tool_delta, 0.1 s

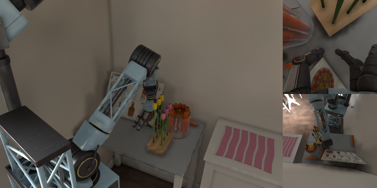R 96 1005 1301, 12 96 -24, -89 -1 -46, 33, tips 0 -29 176, 30 124 157, 0 27 178, -30 125 157. Base. Camera 1806, 1 51 86, 100 -2 0

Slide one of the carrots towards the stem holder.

R485491487502483527501t500499500i500500500m500501500r500500500 B500500500
